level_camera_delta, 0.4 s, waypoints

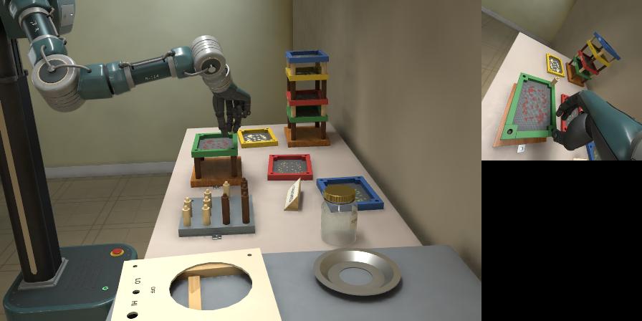R -45 325 1165, 0 100 0, 44 0 90, 24, tips 15 27 125, 23 66 126, 6 66 126, -10 41 66, -21 39 59. Base. Camera 469, -1 33 94, 100 4 0

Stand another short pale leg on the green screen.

R492557350500537501499t500500500i500500500m500500500r500500499l500500499 B500500500
